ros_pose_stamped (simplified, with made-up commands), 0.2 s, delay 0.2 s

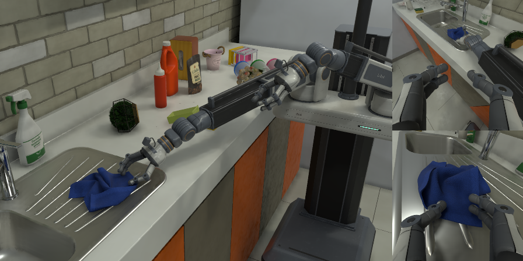R 871 -537 24, 75 -45 -48, -40 -89 21, 42, tips 0 -30 146, 12 29 147, -12 29 147. L 580 -200 248, 58 -58 -58, -71 -71 0, 36, tips 0 27 146, 12 -26 147, -12 -26 147. Camera 1762 197 766, -79 -42 -45, -47 88 0
right_pose: {position: {x: 0.8709, y: -0.5374, z: 0.0235}, orientation: {x: 0.849, y: -0.129, z: 0.473, w: 0.195}}
right_gripper: {position: 0.0417}
right_thumb: {thumb_x: 0.0000, thumb_y: -0.0300, thumb_z: 0.1458}
right_index: {index_x: 0.0115, index_y: 0.0287, index_z: 0.1468}
right_middle: {middle_x: -0.0115, middle_y: 0.0289, middle_z: 0.1469}
left_pose: {position: {x: 0.5805, y: -0.2003, z: 0.2481}, orientation: {x: 0.820, y: -0.340, z: 0.425, w: 0.177}}
left_gripper: {position: 0.0358}
left_thumb: {thumb_x: 0.0000, thumb_y: 0.0271, thumb_z: 0.1457}
left_index: {index_x: 0.0115, index_y: -0.0258, index_z: 0.1466}
left_middle: {middle_x: -0.0115, middle_y: -0.0258, middle_z: 0.1466}

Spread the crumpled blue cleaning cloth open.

right_pose: {position: {x: 0.8702, y: -0.5370, z: 0.0211}, orientation: {x: 0.849, y: -0.129, z: 0.473, w: 0.195}}
right_gripper: {position: 0.0419}
right_thumb: {thumb_x: 0.0000, thumb_y: -0.0300, thumb_z: 0.1459}
right_index: {index_x: 0.0115, index_y: 0.0292, index_z: 0.1470}
right_middle: {middle_x: -0.0115, middle_y: 0.0292, middle_z: 0.1470}
left_pose: {position: {x: 0.5801, y: -0.2000, z: 0.2483}, orientation: {x: 0.820, y: -0.339, z: 0.425, w: 0.177}}
left_gripper: {position: 0.0360}
left_thumb: {thumb_x: 0.0000, thumb_y: 0.0271, thumb_z: 0.1458}
left_index: {index_x: 0.0115, index_y: -0.0254, index_z: 0.1470}
left_middle: {middle_x: -0.0115, middle_y: -0.0254, middle_z: 0.1470}
